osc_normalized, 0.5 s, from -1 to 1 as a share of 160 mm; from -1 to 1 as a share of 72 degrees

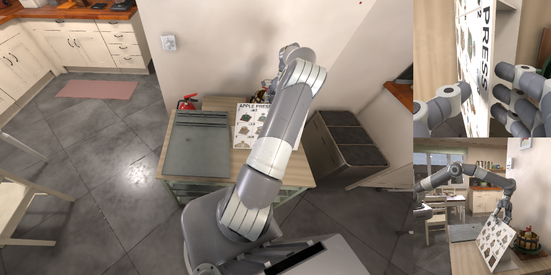R 523 -469 254, -19 8 -98, 89 -40 -21, 27, tips 0 -26 176, 30 24 178, 0 24 178, -30 23 178. Base. Camera 8 131 908, 55 -20 -81, -34 -94 0

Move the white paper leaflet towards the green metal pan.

[0.008, -0.015, 0.493, -0.013, -0.036, 0.000, 0.47, 0.000, -0.050, 0.001, 0.000, 0.052, 0.000, 0.000, 0.047, 0.000, 0.000, 0.049, 0.000, 0.000, 0.000, 0.000]
